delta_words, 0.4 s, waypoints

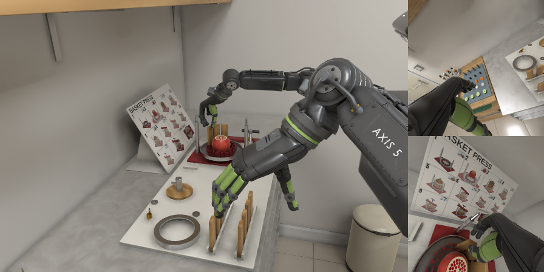R 4 472 1253, 0 100 -1, -76 0 65, 21, tips 15 29 125, 23 65 126, 6 65 125, -10 41 64, -21 39 59. L 75 308 442, 1 100 1, 100 0 -9, 96, tips 15 12 123, 21 -106 124, 4 -106 125, -13 -107 122, -28 -104 102. Base. Camera 626, -1 39 92, 100 4 0

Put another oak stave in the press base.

R right 16 up 27 near 66 ccw 4 open 2t500499500i500501500m500501500r500499502l500500500 L right 0 B500500500
